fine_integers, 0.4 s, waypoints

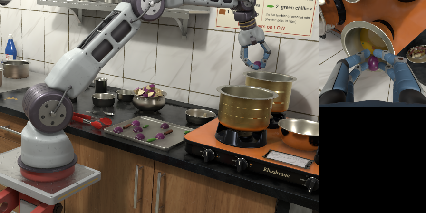R 973 -398 288, 36 -24 -90, -40 83 -38, 5, tips 18 -12 145, 18 9 144, -18 20 146, -18 -18 146. Camera -476 -845 509, 83 49 -27, 53 -85 6
97333,-39751,28815,-6819,27207,-4713,548,1842,-1243,14475,1842,905,14377,-1842,2044,14606,-1842,-1841,14606

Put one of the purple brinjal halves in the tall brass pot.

102283,-44249,22280,-7015,26660,-5036,531,1842,-1247,14425,1842,877,14365,-1842,1263,14372,-1842,-1127,14363
